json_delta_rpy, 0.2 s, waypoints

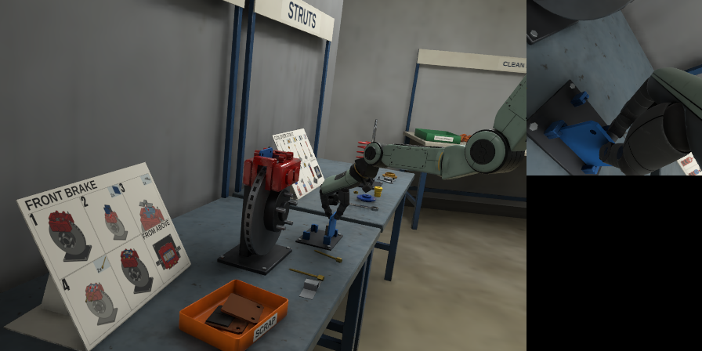R 718 -97 816, 13 -32 -94, 91 42 -1, 0, tips 20 45 148, 23 64 150, 8 52 80, -13 50 72. Base. Camera -88 1060 1241, 69 -69 -22, -69 -71 9

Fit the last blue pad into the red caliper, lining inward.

{"arm": {"position": {"x": 0.0, "y": 0.0, "z": 25.0}, "rotation": {"roll": 0.0, "pitch": 0.0, "yaw": 0.1}, "thumb": {"thumb_x": 0.4, "thumb_y": 12.2, "thumb_z": -4.5}, "index": {"index_x": 2.0, "index_y": -14.7, "index_z": -5.9}, "middle": {"middle_x": 0.0, "middle_y": 0.5, "middle_z": -2.9}, "ring": {"ring_x": 0.0, "ring_y": 0.8, "ring_z": -2.5}}, "base": {"forward": 0.3, "left": 0.0, "turn_left": 0.0}}
